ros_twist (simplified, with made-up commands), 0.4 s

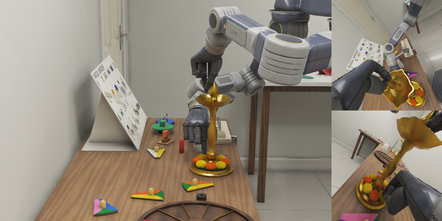R 394 -55 828, 1 35 -94, 31 89 34, 0, tips 21 44 81, 19 40 121, 6 43 74, -10 40 66, -22 39 60. L 383 -28 1032, 1 -3 -100, -16 99 -3, 0, tips 8 -51 118, 23 -55 126, 8 -57 126, -10 -43 57, -22 -42 51. Base. Camera 716 1360 1330, -14 -96 -25, -99 14 0

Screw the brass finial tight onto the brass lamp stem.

right_twist: {linear: {x: 0.000, y: 0.000, z: 0.001}, angular: {x: 0.00, y: 0.00, z: 0.00}}
right_gripper: {position: 0.000}
right_thumb: {thumb_x: 0.000, thumb_y: 0.000, thumb_z: 0.000}
right_index: {index_x: 0.000, index_y: 0.003, index_z: 0.002}
right_middle: {middle_x: 0.000, middle_y: 0.000, middle_z: 0.000}
right_ring: {ring_x: 0.000, ring_y: 0.000, ring_z: 0.000}
right_little: {little_x: 0.000, little_y: 0.000, little_z: 0.000}
left_twist: {linear: {x: -0.002, y: 0.003, z: -0.002}, angular: {x: 0.02, y: -0.01, z: 0.19}}
left_gripper: {position: 0.050}
left_thumb: {thumb_x: -0.004, thumb_y: 0.101, thumb_z: 0.009}
left_index: {index_x: 0.001, index_y: -0.056, index_z: 0.002}
left_middle: {middle_x: -0.001, middle_y: -0.059, middle_z: 0.010}
left_ring: {ring_x: 0.000, ring_y: 0.002, ring_z: 0.011}
left_little: {little_x: 0.002, little_y: 0.005, little_z: 0.016}
cmd_vel: {linear: {x: 0.000, y: 0.000}, angular: {z: 0.000}}
